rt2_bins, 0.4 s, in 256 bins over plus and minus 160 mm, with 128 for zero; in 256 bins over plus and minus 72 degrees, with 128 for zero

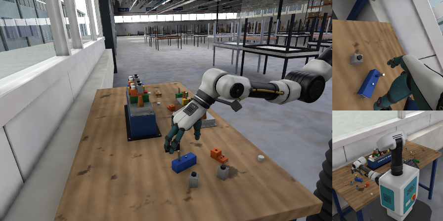R 678 -261 976, 5 -23 -97, 97 23 -1, 96, tips 15 -11 123, 24 105 124, 7 105 125, -10 40 66, -21 39 59. Base. Camera 943 262 1327, -34 -86 -37, -92 38 -4

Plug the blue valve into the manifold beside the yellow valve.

0 127 128 123 128 128 128 0 128 128 128 128 128 128 128 128 128 128 128 128 128 128 128 128 128 128
